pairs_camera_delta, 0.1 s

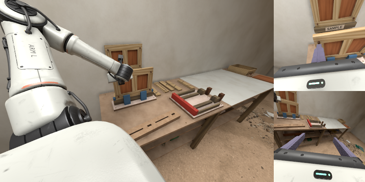R 439 213 -104, 18 -18 97, 98 -8 -20, 128. L -139 -80 626, -33 -2 94, 92 -21 32, 0. Base. Head 57 33. Camera 541, 0 -84 -55

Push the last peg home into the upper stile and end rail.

R: position x=+0 y=+0 z=+0 | L: position x=+10 y=-3 z=-26 rotation rx=-0.1 ry=+0.8 rz=+1.1 grip=+40 | base forward=+0 left=+0 turn_left=+0.0
